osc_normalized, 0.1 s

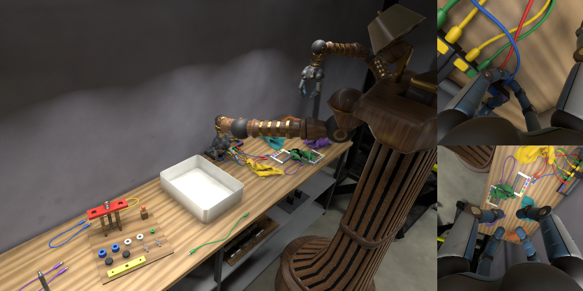R 536 -125 486, 0 0 -100, 98 -20 0, 44, tips 0 -32 178, 31 0 179, 0 31 178, -32 0 179. L 789 308 18, -7 -5 -100, -97 -25 8, 163, tips 0 148 155, 12 -2 178, 0 -34 132, -19 -8 178. Base. Camera -480 1331 1170, 66 -52 -54, -59 -81 5

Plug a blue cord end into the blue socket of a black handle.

[0.000, 0.000, 0.000, 0.000, 0.000, 0.000, 0.55, 0.000, 0.000, 0.000, 0.000, 0.000, 0.000, 0.000, 0.000, 0.000, 0.000, 0.000, 0.000, 0.000, 0.000, 0.000, 0.000, 0.000, 0.000, -0.66, 0.000, 0.000, 0.000, 0.019, 0.016, 0.011, 0.000, 0.000, 0.000, 0.021, 0.030, -0.003, 0.000, 0.000, 0.000]
